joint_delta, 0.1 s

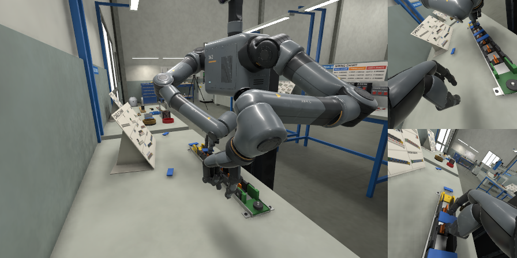R joints 71 0 -107 90 -88 104 47, 180 -16 66, 10 -25 -96, -40 -90 19, 9, tips 17 28 123, 25 63 124, 6 45 64, -14 43 57. L joints -16 53 10 116 92 -84 -70, 385 353 120, 1 -4 -100, -16 99 -4, 12, tips 17 -26 123, 25 -66 125, 6 -44 75, -13 -40 67. Torso joints 791. Base. Camera 657 702 410, -47 -84 -27, -87 49 -3

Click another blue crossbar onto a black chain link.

R497493496484505507500491t504517495i499484494m500500500r500500500 L500500500500500500500501t500500500i500500500m500500500r500501499 B500500500
